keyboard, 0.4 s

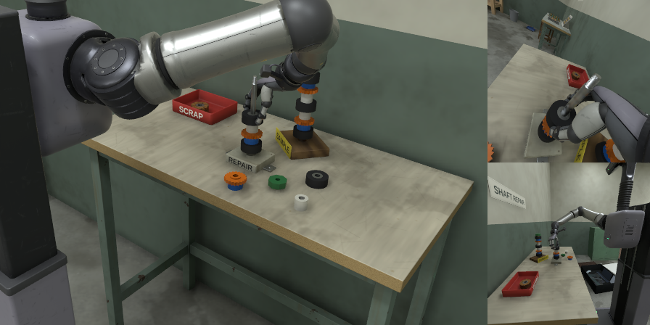R 44 475 1085, -32 94 -13, -39 0 92, 43, tips 13 10 104, 20 66 105, 5 66 105, -8 36 47. Base. Camera 1396, 2 48 87, 100 -4 0

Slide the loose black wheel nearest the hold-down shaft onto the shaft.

> d2 w1 z6 thumb -1 -16 1 index 1 9 0 middle 0 9 1
